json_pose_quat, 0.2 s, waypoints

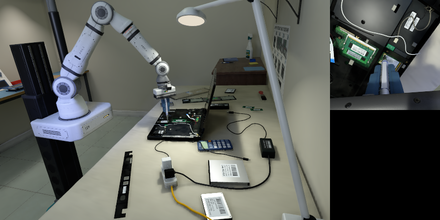R 499 218 91, 1 -1 -100, -70 -71 0, 11. Base. Camera 962 -798 505, -39 85 -35, 92 39 -9
{"arm": {"position": [0.499, 0.218, 0.091], "rotation": [0.002, 0.925, -0.379, 0.005], "gripper": 0.011}, "base": [0.000, 0.000, 0.000]}

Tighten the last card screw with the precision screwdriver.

{"arm": {"position": [0.502, 0.220, 0.084], "rotation": [-0.002, 0.790, -0.613, 0.002], "gripper": 0.000}}
